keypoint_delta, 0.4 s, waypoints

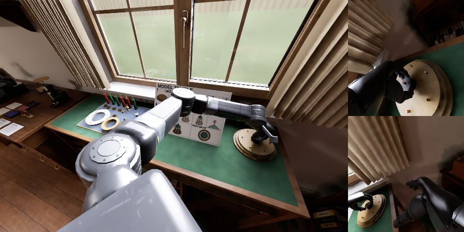R 604 387 116, -47 60 65, 83 4 56, 96, tips 15 -12 123, 21 106 124, 4 106 125, -13 107 122, -28 104 102. L 418 528 370, 0 99 12, -99 2 -17, 31, tips 16 -22 124, 23 -68 125, 6 -68 126, -10 -43 56, -22 -42 51. Base. Head 54 41. Camera 585, -3 68 73, 100 5 0

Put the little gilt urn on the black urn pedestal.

R499499501500502499500502500 L488467500487501496515500501t499505500i500492500m500492500r500501508l501503506 B500500500
